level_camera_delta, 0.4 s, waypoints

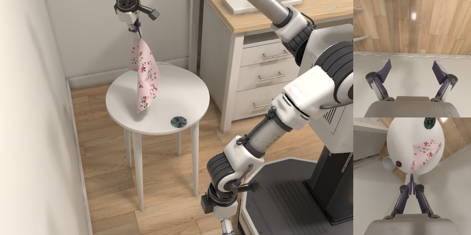R -136 675 1114, 12 95 28, -40 30 -87, 1. L 108 860 494, 0 100 0, 29 0 -96, 96. Camera 1662, 0 70 72, 100 0 0

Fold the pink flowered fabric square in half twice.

R500500500500500500501 L500500500500500500500
